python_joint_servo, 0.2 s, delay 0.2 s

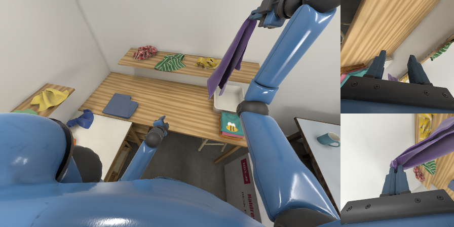R joints 1 67 102 18 -105 -85, 716 -164 1571, 86 28 -42, -44 1 -90, 5. L joints -18 -20 132 -17 -60 -41, 470 144 1070, 82 0 -57, 50 49 71, 50. Torso joints 801. Base. Camera 101 14 1716, 56 14 -82, 24 -97 0
right.servo_j([0.017, 1.177, 1.781, 0.311, -1.827, -1.488])
right.gripper.move(0.005)
left.servo_j([-0.320, -0.353, 2.312, -0.300, -1.041, -0.712])
left.gripper.move(0.050)
torso.move(0.801)
base.move(0.000, 0.000, 0.000)

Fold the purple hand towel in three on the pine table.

right.servo_j([0.025, 1.176, 1.783, 0.319, -1.826, -1.488])
left.servo_j([-0.331, -0.350, 2.311, -0.311, -1.046, -0.703])
